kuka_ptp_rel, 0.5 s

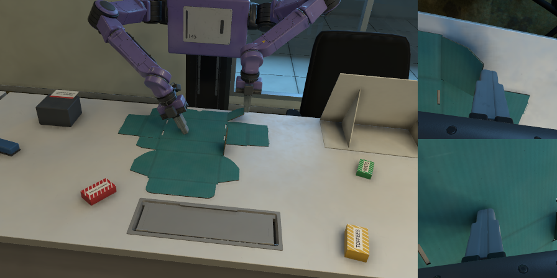R joints 102 29 57 90 -47 -47 57, 532 -36 756, 4 45 -89, 1 89 45, 0. L joints 131 41 37 125 -58 -66 82, 397 185 789, 0 1 -100, 2 100 1, 0. Torso joints 633. Base. Camera 1692 118 1483, -84 -5 -55, -8 100 4

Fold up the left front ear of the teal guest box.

R: PTP_REL {A1 1.53, A2 0.69, A3 0.20, A4 1.06, A5 0.07, A6 -0.54, A7 0.43}
R: GRIP(10.0)
L: PTP_REL {A1 1.35, A2 -0.40, A3 0.73, A4 0.50, A5 2.00, A6 -1.41, A7 -0.13}
SET_base({forward 0.0, left 0.0, turn_left -0.07})
